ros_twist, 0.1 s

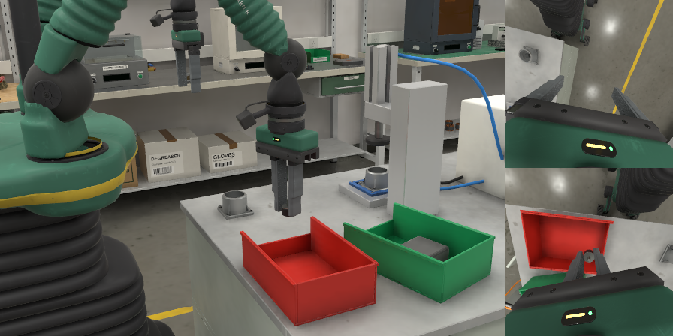R 414 -317 970, 0 0 -100, -33 95 0, 23. L 421 277 1109, 0 0 -100, 0 100 0, 110. Base. Camera 3 -1142 1341, 37 88 -31, 92 -40 -4

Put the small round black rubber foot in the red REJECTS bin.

right_twist: {linear: {x: 0.005, y: -0.154, z: -0.054}, angular: {x: 0.04, y: 0.02, z: 0.05}}
right_gripper: {position: 0.014}
left_twist: {linear: {x: 0.000, y: 0.000, z: 0.000}, angular: {x: 0.00, y: 0.00, z: 0.00}}
left_gripper: {position: 0.110}
cmd_vel: {linear: {x: 0.000, y: 0.000}, angular: {z: 0.00}}
